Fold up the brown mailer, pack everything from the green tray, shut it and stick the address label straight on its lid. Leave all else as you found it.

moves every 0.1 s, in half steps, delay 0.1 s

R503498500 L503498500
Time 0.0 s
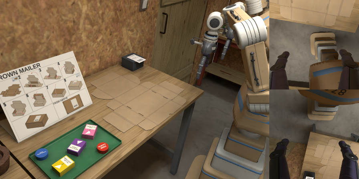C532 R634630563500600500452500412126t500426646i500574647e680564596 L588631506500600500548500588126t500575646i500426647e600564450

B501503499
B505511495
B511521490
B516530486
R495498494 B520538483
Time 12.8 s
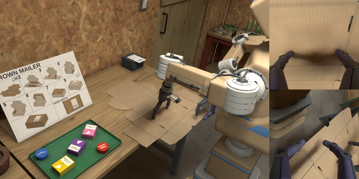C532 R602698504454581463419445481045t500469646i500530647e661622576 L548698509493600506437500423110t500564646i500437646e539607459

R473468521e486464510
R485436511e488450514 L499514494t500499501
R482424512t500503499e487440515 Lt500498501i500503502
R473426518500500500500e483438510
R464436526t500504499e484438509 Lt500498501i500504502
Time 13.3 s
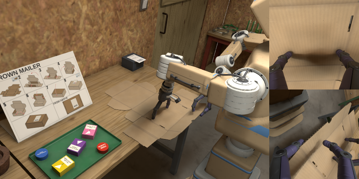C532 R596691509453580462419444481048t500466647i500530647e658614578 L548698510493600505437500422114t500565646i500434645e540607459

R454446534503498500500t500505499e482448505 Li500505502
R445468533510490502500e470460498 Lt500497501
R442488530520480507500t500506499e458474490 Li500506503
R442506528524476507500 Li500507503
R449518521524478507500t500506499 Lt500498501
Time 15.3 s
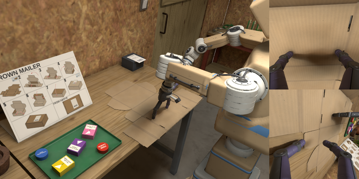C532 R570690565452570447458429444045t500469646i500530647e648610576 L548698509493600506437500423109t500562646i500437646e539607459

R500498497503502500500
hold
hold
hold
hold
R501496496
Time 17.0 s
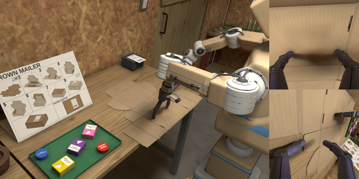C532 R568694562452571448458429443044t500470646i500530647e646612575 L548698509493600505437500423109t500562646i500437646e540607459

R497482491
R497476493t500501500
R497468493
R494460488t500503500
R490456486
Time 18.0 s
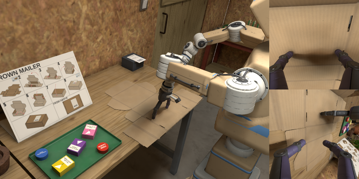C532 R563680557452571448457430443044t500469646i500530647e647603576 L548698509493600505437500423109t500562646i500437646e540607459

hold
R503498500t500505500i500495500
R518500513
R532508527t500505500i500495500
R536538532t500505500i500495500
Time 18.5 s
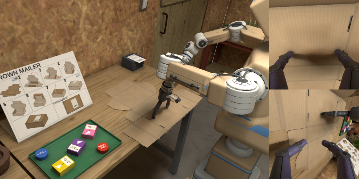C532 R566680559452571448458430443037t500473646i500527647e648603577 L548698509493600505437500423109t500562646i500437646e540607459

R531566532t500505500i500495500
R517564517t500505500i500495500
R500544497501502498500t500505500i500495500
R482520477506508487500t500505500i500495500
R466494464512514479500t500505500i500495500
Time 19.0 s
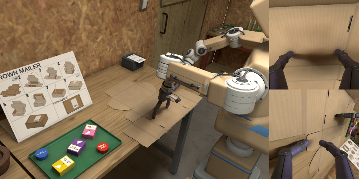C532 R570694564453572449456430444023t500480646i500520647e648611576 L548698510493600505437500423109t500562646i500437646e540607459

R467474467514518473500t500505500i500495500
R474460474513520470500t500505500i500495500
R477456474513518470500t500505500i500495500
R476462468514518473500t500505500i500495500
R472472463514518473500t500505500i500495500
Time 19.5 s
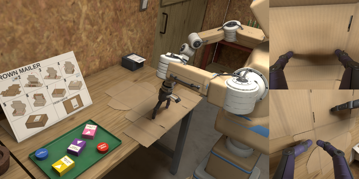C532 R562687557465587465432451446008t500488646i500513647e639602572 L548698509493600505437500423109t500562646i500437646e540607459

R467480460513518470500t500505500i500495500e416470442
R465490459513516470500t500505500i500495500e409476424
R465496459513516475500t500502500
R481498472509510484500t500508496i500487494
Rt500519489i500472483
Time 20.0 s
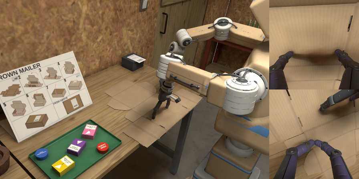C532 R554684547484597480415476454000t500494646i500508647e619595557 L548698509493600505437500423109t500562646i500437646e540607459

R501498498t500523487i500467479
Rt500515492i500477487
Rt500508496i500487494
Rt500500499i500497498
Ri500497499
Rt500501499
Ri500497499
R503498500
hold
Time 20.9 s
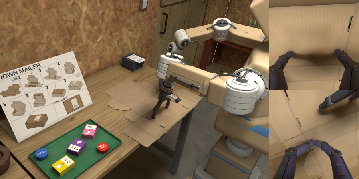C532 R554684547485597481414478454000t500494645i500507646e616595554 L548698509493600505437500423109t500562646i500437646e540607459

hold
hold
R514498512496494509500t500499500i500500499
R526498526491488520500t500488501i500510501
R531496532488486524500t500477501i500522501
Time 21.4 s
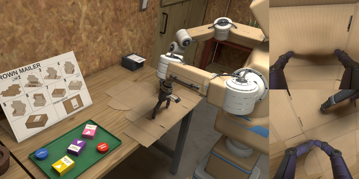C532 R556685549481596479417473452000t500493645i500508646e619595557 L548698509493600505437500423109t500562646i500436646e540607459

R531496532488484524500t500476500i500524501
R530498533488484524500
R530498533488484524500t500494499i500508499
R530498533488484524500t500499500
R529502532490484522500
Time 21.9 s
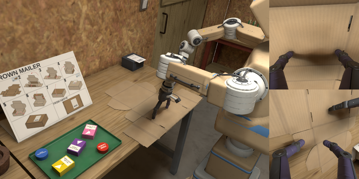C532 R563684558465587465433450445047t500468646i500531647e637598572 L548698509493600505437500423109t500562646i500437646e540607459

R525510527490486522500
R523518523490486522500t500501500
R517528514488484524500i500499500
R511532505490486522500
R506528499494492513500
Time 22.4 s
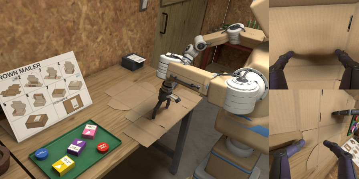C532 R569689565454573450454432443047t500468646i500531647e647606576 L548698509493600505437500423109t500562646i500437646e540607459

R500520493
R497514491
R497510493
R498504496
hold
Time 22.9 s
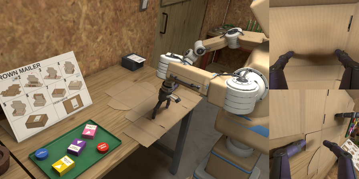C532 R569694564452571448458429443044t500471645i500531647e646612575 L548698509493600505437500423109t500562646i500437646e540607459

Rt500498501
Rt500497501
R499500494
R495498489t500496501
R491498484
R488498482t500495502
R490498483
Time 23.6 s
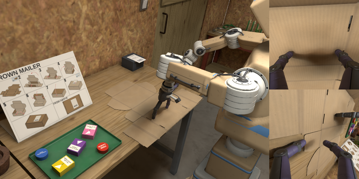C532 R568694563452571448458430443044t500471645i500531647e646612574 L548698509493600505437500423109t500563646i500437646e540607459

R492498487t500495502
hold
Rt500497501
hold
hold
R494500488
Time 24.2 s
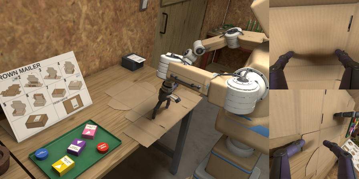C532 R567693562453572449457430442046t500468646i500531647e645612574 L548698510493600505437500423109t500563646i500437646e540607459

R494498488
R495496489
R496494492t500500501
R496490492t500501500
R497484493t500502500
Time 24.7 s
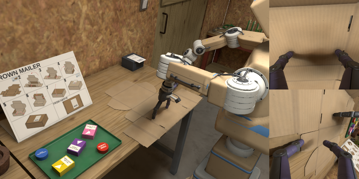C532 R567692562453571448457430443049t500465647i500531647e645611574 L548698509493600505437500423109t500563646i500437646e540607459

R499478492t500504499
R497472491t500505499
R494466488t500506499
R490458483t500506499
R484456477t500507499
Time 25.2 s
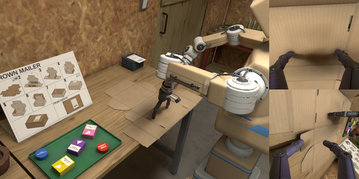C532 R566686561453571448457430443049t500465647i500531647e647608576 L548698510493600505437500423109t500563646i500437646e540607459

R481460472t500507499
R484476477t500507499
hold
hold
R499498494t500499500
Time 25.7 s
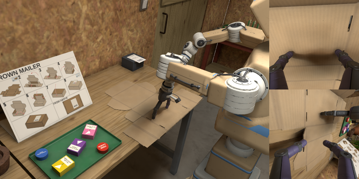C532 R563680557453571448458430443041t500473645i500531647e647604576 L548698509493600505437500423109t500563646i500437646e540607459

Rt500498501
R502498497t500504501i500495500
R519502511t500503501e512496504
R535510527t500504500i500495500e520498507
R538536536t500505500i500495500
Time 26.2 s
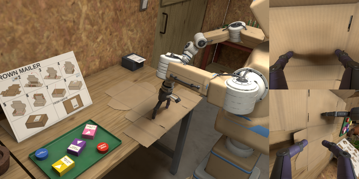C532 R566680559452571448458430443035t500476646i500527647e648604577 L548698509493600505437500423109t500562646i500437646e540607459

R532564535i500495500
R517566517t500504500i500495500
R501546498501502498500t500504500i500495500
R480520479508508489500t500504500i500495500
R466496464512516479500t500504500i500495500
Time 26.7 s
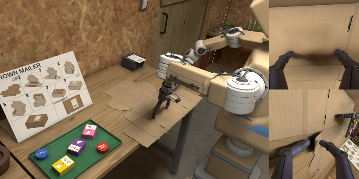C532 R570695564453572449456431443022t500482646i500520647e648611575 L548698509493600505437500423109t500563646i500437646e540607459

R468472465513518475500t500504500i500495500
R477458474513518470500t500504500i500495500
R477456474513518470500t500499500i500495500
R475462470514518473500i500495500
R472472463514518473500i500495500
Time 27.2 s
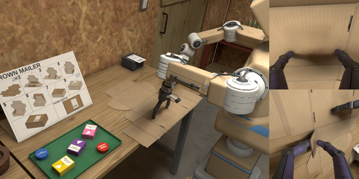C532 R563687557465587465432451445012t500484646i500513647e639602572 L548698509493600505437500423109t500563646i500437646e540607459

R468478458515518471500i500495500
R463488455513518470500i500495500
R465496456511518474500i500495500
R479498471509512484500t500504499i500495498
R494498488t500514494i500482490
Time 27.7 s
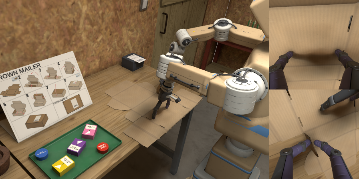C532 R555684547484597480415476454007t500483646i500506647e619596557 L548698509493600505437500423109t500562646i500437646e540607459

Rt500525488i500470479
Rt500524487i500470479
Rt500522489i500473481
Rt500524487i500469477
R502496494t500528484i500464471
R510498485502500501500
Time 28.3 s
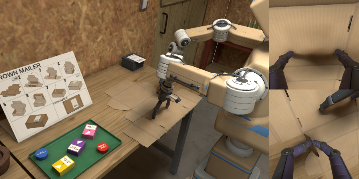C532 R555685547485597482414478454000t500487645i500503645e617596554 L548698509493600505437500423109t500563646i500437646e540607459

R522500476503500502500i500463470e517492521
R535504468506500502500e523494526
R542508461506500502500e523498526
R546518459506500502500
R545526460507500500500
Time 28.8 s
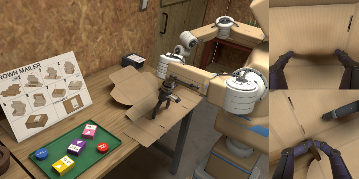C532 R561685541482598488415478453000t500490643i500503645e622594560 L548698509493600505436500423109t500563646i500437646e540607459

R540536464507500500500
R532540471504500501500t500523487i500461469
R525540481
R519540487
R511542491
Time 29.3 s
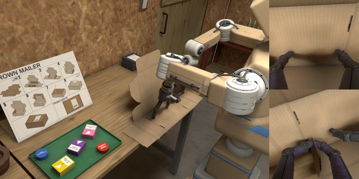C532 R569693534480598493415480451000t500491643i500503645e624598562 L548698509493600505436500423109t500562646i500437646e540607459

R509542494 L499512494
R506528499501502498500 L502500494
Rt500524486i500463470 L503486492
L502484494i500502501
Lt500501499i500499500
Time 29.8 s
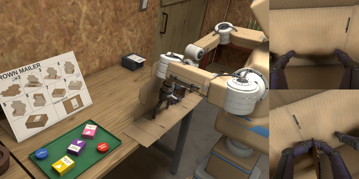C532 R570698534480598494415480452000t500491642i500504644e624602562 L548697509493600505437499423107t500562647i500438647e539607459

hold
R503518500
L498496496502504501500t500494500i500505500
L486490478512516501500t500487500i500511500e453488462
L473484459523530502500i500511500e418484428
L463482448528536502500t500492500i500511500
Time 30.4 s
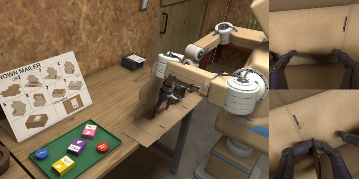C532 R570698534480598494415480452000t500492642i500504644e624602562 L547695507492599509432501426099t500557646i500442647e535605455

L458484441526538501500t500496500i500511500
L453486438526538501500t500497500i500511500
L449488437528538502500t500495500i500512500
L442490433529538501500t500493500i500512500
L437492436527538499500t500492500i500505500
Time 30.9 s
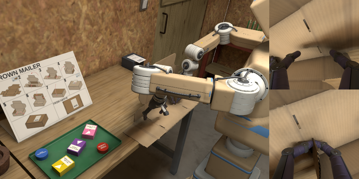C532 R570698534480598494415480452000t500492642i500504644e624602562 L535691492497593536411514457072t500548646i500458647e514603423

L432496455526538501500t500492500i500505500
L430498478528538502500t500499500
L434502503528538502500t500492499i500516497e504510456
L446502521528534502500t500495500i500501500e502510494
L489504536518520503500
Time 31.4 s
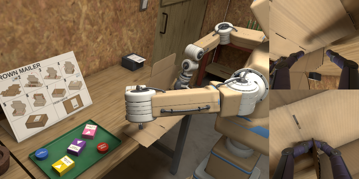C532 R570698534481598494415480452000t500492642i500504644e624602562 L517691483513581557402519496053t500539646i500469646e511606395

L536502540504504501500
L561498518493488495500
L565498487488474489500i500499500
L570498483486468488500
L571496496486468488500t500499500
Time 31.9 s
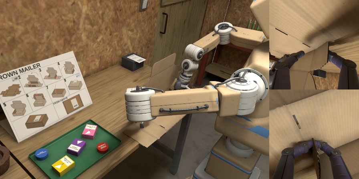C532 R570698534481598494415480452000t500492642i500504644e624602562 L525691488515579560403522495051t500535646i500467647e511609397

L570496515485468487500t500498500
L566496534485468487500
L556494549486468488500e510494595
L546494564486468488500t500497500
L531496578485468487500
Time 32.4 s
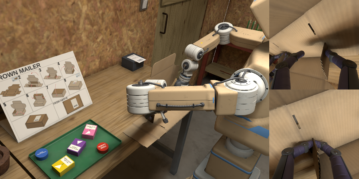C532 R569698533480598494415480452000t500492642i500504644e624602562 L541691493507585552412530463053t500537646i500467647e512609412

L518494586486470485500t500490500
L499494585488470486500t500489499
L484494572489470488500t500491499
R509516494498498499500 L487494540493482493500t500495499
L498496510498494499500
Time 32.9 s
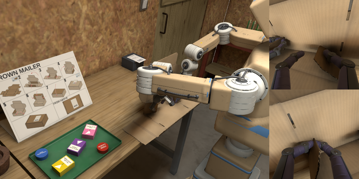C532 R569698534480598494414480452000t500492642i500504644e624602562 L543691513504591542432533434047t500531646i500467647e521608437

hold
Lt500500499
Lt500501500
Lt500502500
Lt500502501
Lt500503501
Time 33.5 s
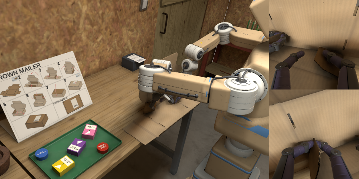C532 R569698534480598494415479452000t500492642i500504644e624602562 L543690515504591541434533432047t500531646i500467647e521608438

hold
Lt500502500
Lt500502500
hold
L521500483t500502500
L554504455498498499500
L564506430e489508478
L546506413498498499500t500499500
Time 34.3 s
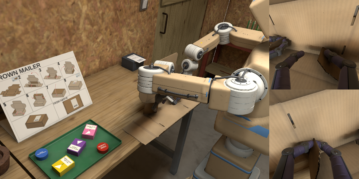C532 R569698534480598494415479452000t500492642i500504644e624602562 L548691511504591541435533432051t500535646i500467647e521609437

L510506409497498498500
L469506408497498498500
L442504408497498498500
L438502408497498498500
L454502412498486496500e482492400
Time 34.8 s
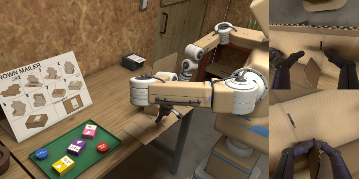C532 R569698534480598494415479452000t500492642i500504644e624602562 L547693486504592539437533430050t500534646i500467647e513610417

L485502421504464491500e494502411
L513498436509448487500
L533498450509444487500
L540498481507458490500
L541498521503480495500
